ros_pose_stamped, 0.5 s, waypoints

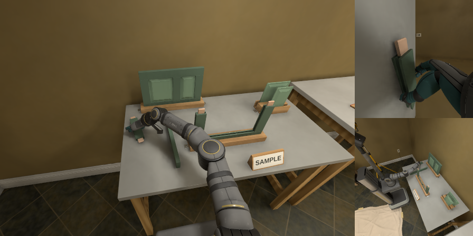R 681 256 15, 62 15 -77, -23 97 0, 57, tips 13 5 104, 18 74 105, 3 74 105. Base. Camera 28 149 661, 73 -13 -67, -18 -98 0
pose: {position: {x: 0.6810, y: 0.2561, z: 0.0153}, orientation: {x: -0.109, y: 0.934, z: 0.039, w: 0.339}}
gripper: {position: 0.0567}
thumb: {thumb_x: 0.0128, thumb_y: 0.0047, thumb_z: 0.1043}
index: {index_x: 0.0179, index_y: 0.0735, index_z: 0.1052}
middle: {middle_x: 0.0032, middle_y: 0.0745, middle_z: 0.1049}
base: {forward: 0.0000, left: 0.0000, turn_left: 0.000}

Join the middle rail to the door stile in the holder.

pose: {position: {x: 0.6814, y: 0.2563, z: 0.0141}, orientation: {x: -0.109, y: 0.934, z: 0.039, w: 0.339}}
gripper: {position: 0.0446}
thumb: {thumb_x: 0.0128, thumb_y: 0.0107, thumb_z: 0.1043}
index: {index_x: 0.0178, index_y: 0.0675, index_z: 0.1052}
middle: {middle_x: 0.0032, middle_y: 0.0679, middle_z: 0.1050}
base: {forward: -0.0002, left: 0.0003, turn_left: 0.000}
